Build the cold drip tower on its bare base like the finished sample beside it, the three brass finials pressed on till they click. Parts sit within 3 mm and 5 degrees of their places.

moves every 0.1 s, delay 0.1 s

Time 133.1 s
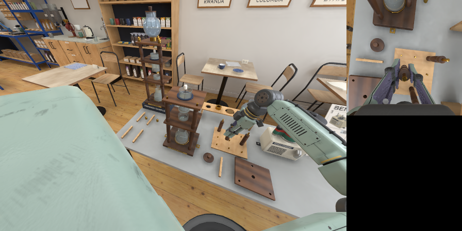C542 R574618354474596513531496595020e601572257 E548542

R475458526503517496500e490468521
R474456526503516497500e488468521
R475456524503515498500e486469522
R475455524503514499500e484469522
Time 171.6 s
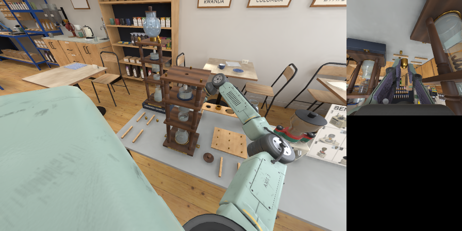C542 R517603394430570510487500401017e579582303 E548542

R500446498e496467505
R500444498
R499446498
R499446499
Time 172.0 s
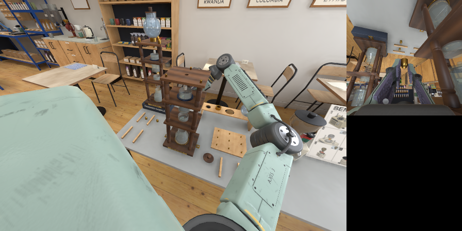C542 R517581394430570509487500401017e577570305 E548542

R500445499
R500446499e484465507
R500446499
R499445499
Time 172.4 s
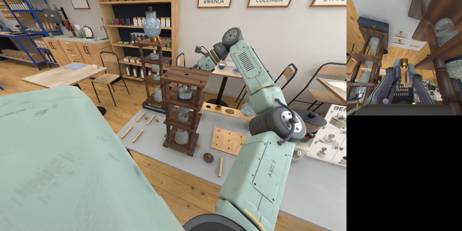C542 R517558393430570509487500401017e570556308 E548542

R499446497
R499448493
R499455480e494473492
R499465468
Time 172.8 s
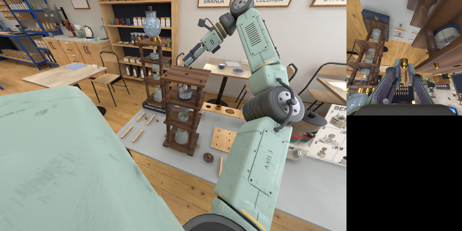C542 R517537389430570509487500401017e563543308 E548542

R500477464
R500488469
R499495480
R500498489
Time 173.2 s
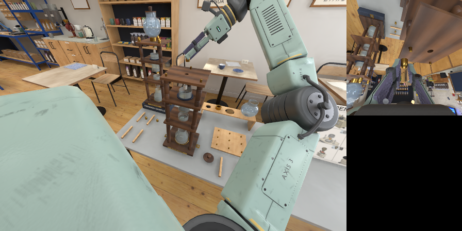C542 R516530378430571510487501401017e569542302 E548542

hold
R500501499
hold
hold
